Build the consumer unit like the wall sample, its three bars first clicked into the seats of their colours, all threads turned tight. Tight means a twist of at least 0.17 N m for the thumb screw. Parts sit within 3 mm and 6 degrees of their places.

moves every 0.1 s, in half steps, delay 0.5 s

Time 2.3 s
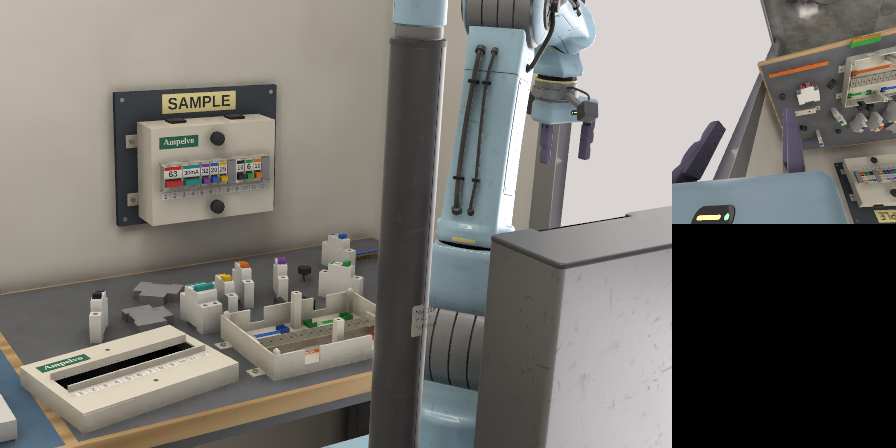C516 R586577614501600500415501448072e551513541

hold
B500497505
B500491519
B500482538
B500475552
B499471561
B497471563
B496473558
B496479545
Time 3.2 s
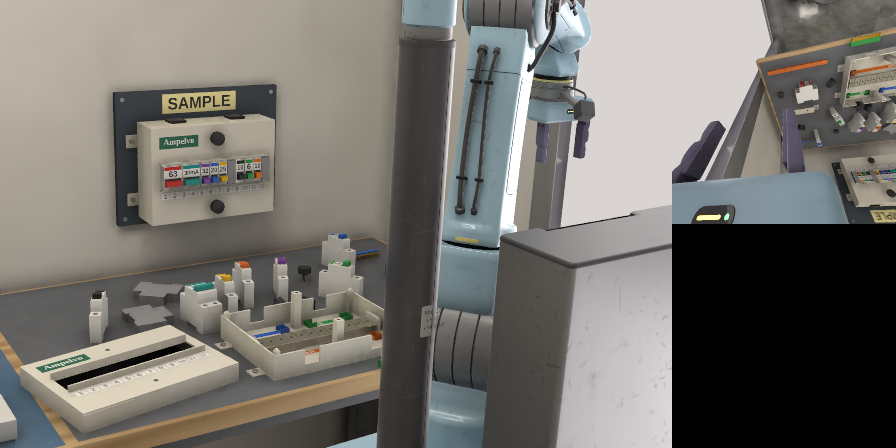C516 R583577618501600501418501443072e552513543

B497487530
B499495512
hold
hold
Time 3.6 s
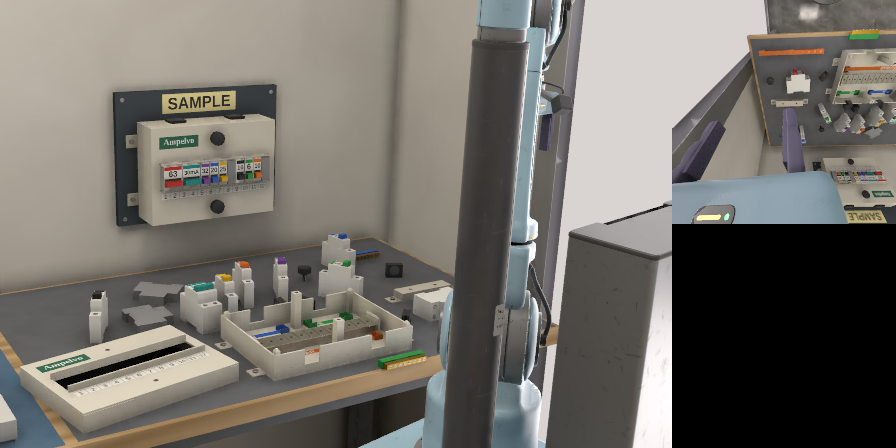C516 R574577628501600501429501429072e557513549

hold
hold
R500502500
R500510500e500510500
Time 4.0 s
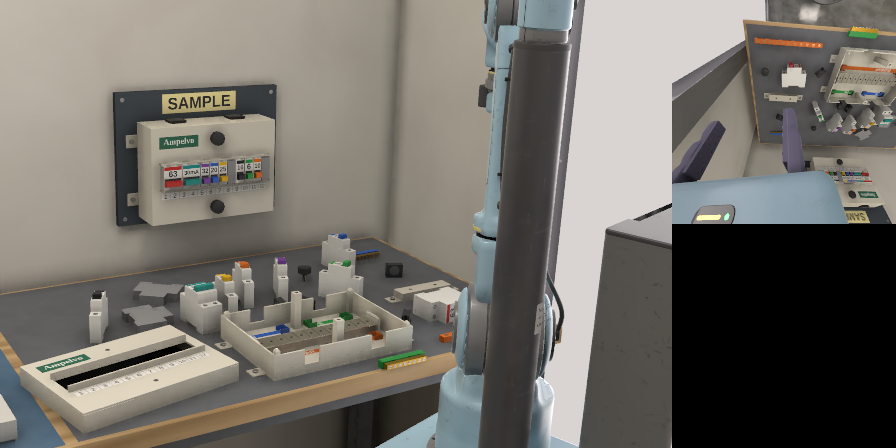C516 R571577631501600501433501426072e558513550

R500524500e500524500
R500538500e500536500
R500548500e500540500
R500552500e501542502
R500544500e500542500
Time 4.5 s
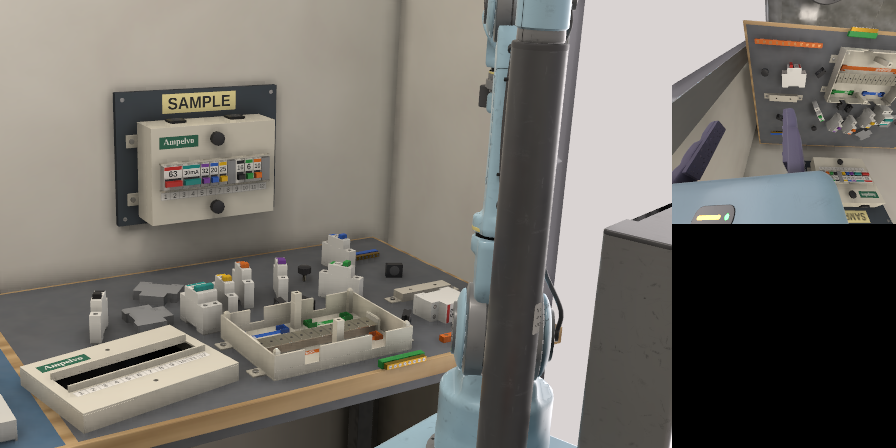C516 R571577630501600501433501426072e558514550

R500542500e500542500
R500538500e500540500
R500540500e500540500
R500538500e500540500
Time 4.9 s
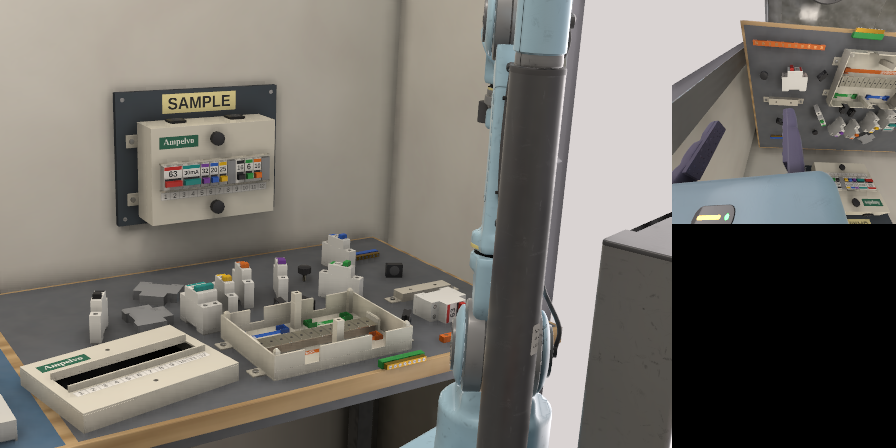C516 R571586630501600501433501426072e558522551

R500538500e500540500
R500534500e499542498
R500520500e499534498
hold
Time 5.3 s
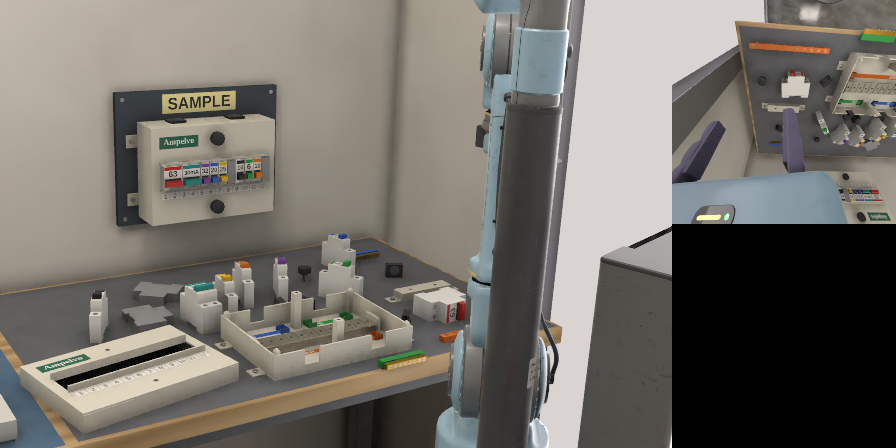C516 R571595630501600501433501426072e558531551

hold
hold
hold
hold
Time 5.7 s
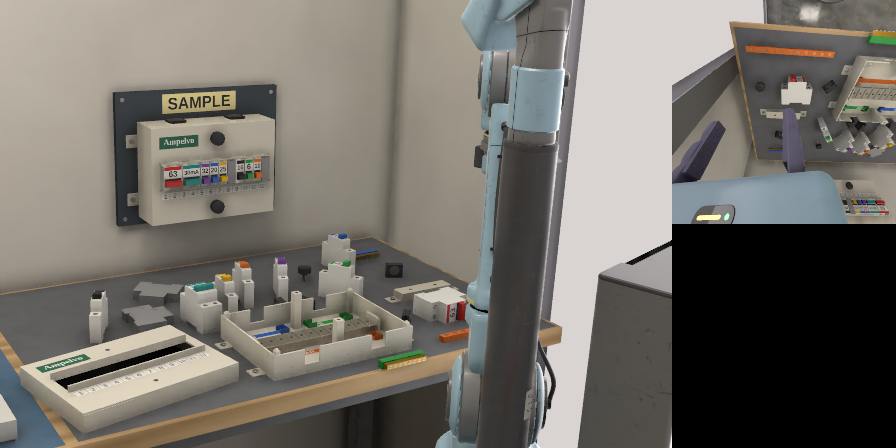C516 R571603630501600501433501426072e558540550

R502512499500516500460
R504526500500532500460
R505536501500546500460
R507542500500556500465
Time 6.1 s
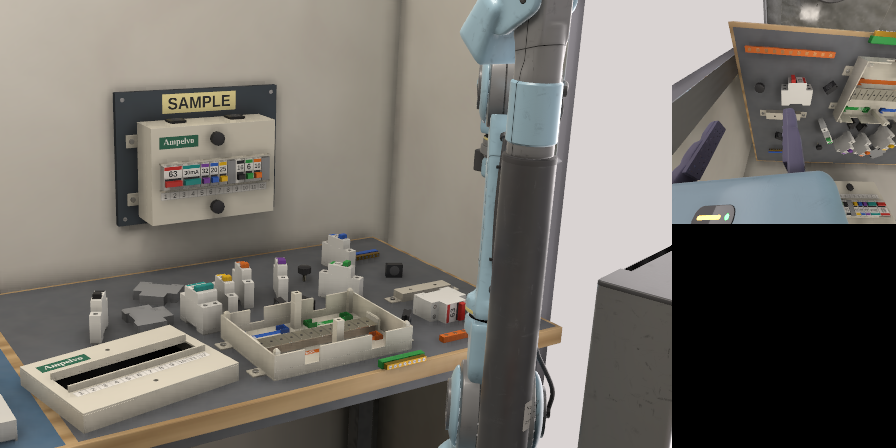C516 R571603630501600501433501426072e558540550

R507546500500560500500
R507550500500564500500
R508550502498564501500
R509550499498566501500
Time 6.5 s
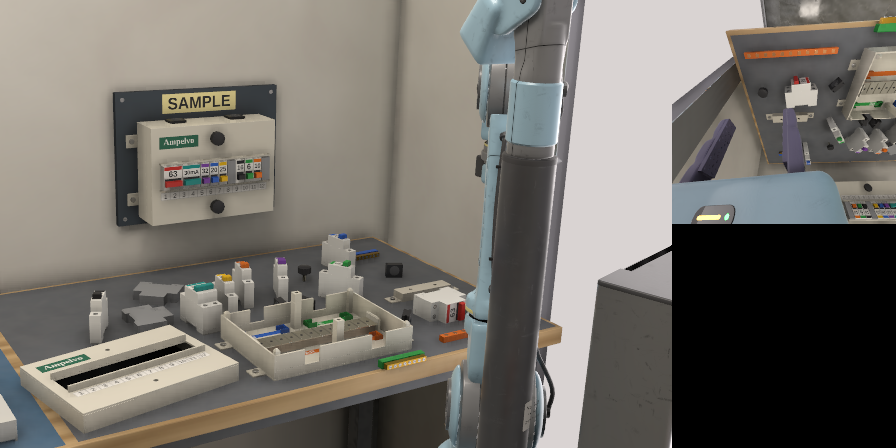C516 R572607630501600501422501438052e558540551

R509548499500566500500
R507548500500564500500
R507548500500564500500
R508550502499566498500
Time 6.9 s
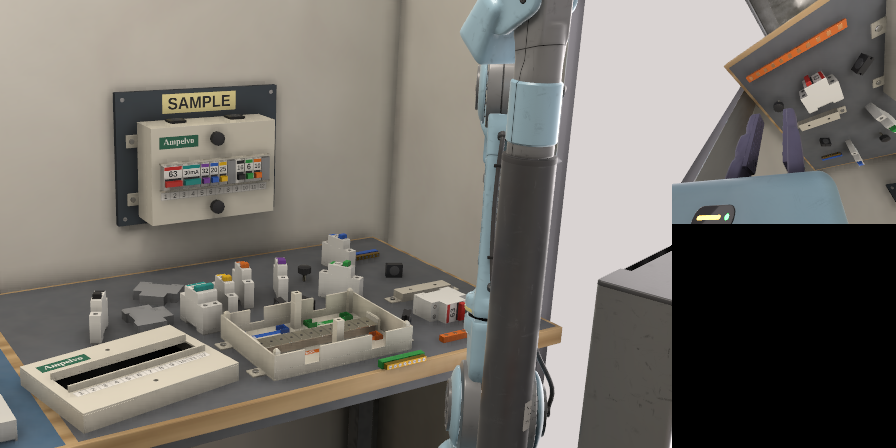C516 R573617631501600501402501479024e558541554

R507548500499564498500
R507548500500564500500
R507542500500558500500
R504538500500552500500
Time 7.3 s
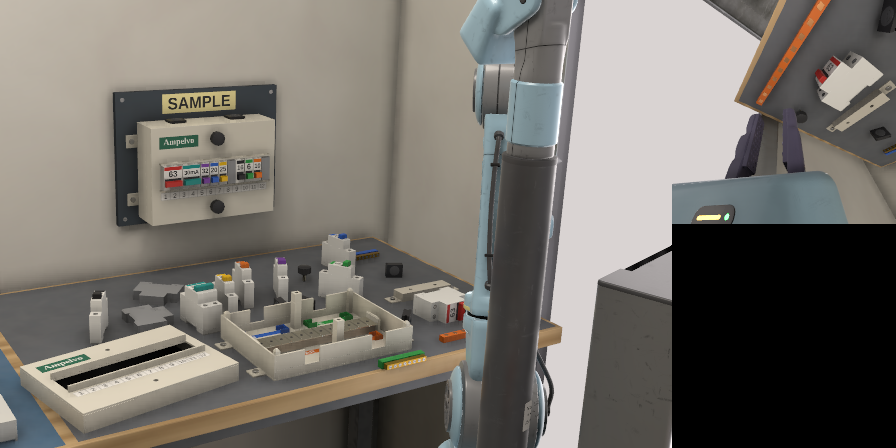C516 R575628631500600500404500527024e558542558

R503536501500538500500
R502530499500524500500
R502516499500512500500
R500504500
